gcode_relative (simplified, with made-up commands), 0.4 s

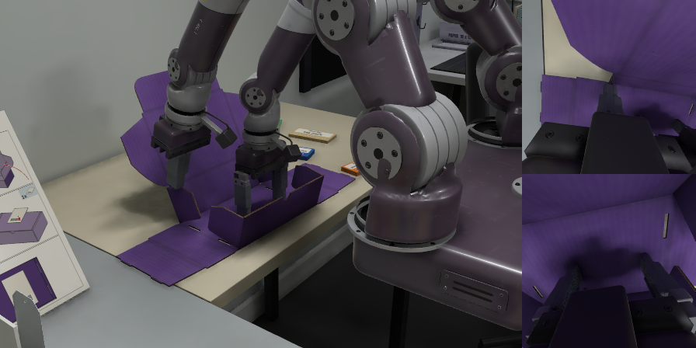R 441 -21 15, 0 0 -100, -5 -100 0, 94. L 528 119 95, 28 -1 -96, -6 -100 0, 0. Base. Camera -216 809 543, 57 -72 -40, -79 -62 -1

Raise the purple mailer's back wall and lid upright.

T2 G91 G1 X-24.2 Y1.9 Z-7.2 A-0.3 B-3.7 C0.1 S0.0
